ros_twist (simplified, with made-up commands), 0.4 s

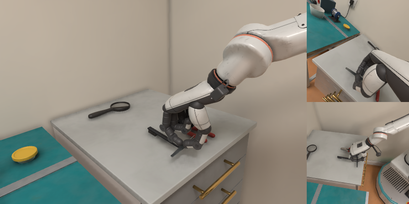R 285 514 33, 1 0 -100, 57 82 1, 0, tips 24 56 154, 26 77 156, 9 62 98, -14 58 87, -31 57 79. Camera -219 565 364, 93 5 -37, 3 -100 -4

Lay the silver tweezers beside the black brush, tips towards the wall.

twist: {linear: {x: 0.002, y: 0.005, z: 0.004}, angular: {x: 0.00, y: 0.00, z: 0.04}}
gripper: {position: 0.000}
thumb: {thumb_x: 0.000, thumb_y: 0.000, thumb_z: 0.000}
index: {index_x: 0.000, index_y: 0.000, index_z: 0.000}
middle: {middle_x: 0.000, middle_y: 0.000, middle_z: 0.000}
ring: {ring_x: 0.000, ring_y: 0.000, ring_z: 0.000}
little: {little_x: 0.000, little_y: 0.000, little_z: 0.000}
